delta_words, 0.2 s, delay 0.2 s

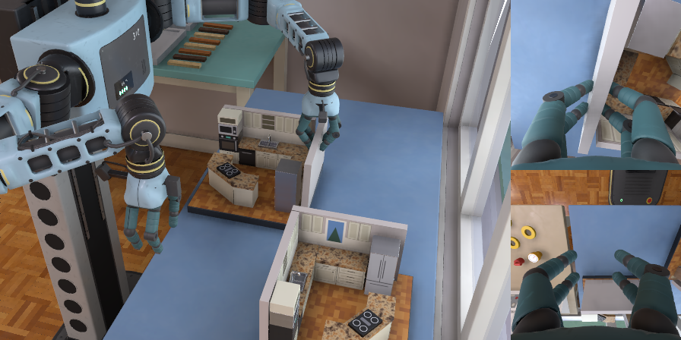R -175 667 740, 0 100 0, 26 0 96, 50, tips 19 -33 131, 19 33 131, -19 33 131, -19 -33 131. L 145 742 1138, 0 100 0, -100 0 5, 10, tips 18 17 130, 19 -9 131, -19 -17 130, -19 9 130. Base. Camera 894, 0 59 81, 100 0 0

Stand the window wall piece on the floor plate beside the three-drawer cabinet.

R right 0 open 1t500500500r500500500 L left 10 down 1 away 3 tipnear 1 cw 1 tipright 1 close 10t500480491i500532478m500531483r500469480 B500500500
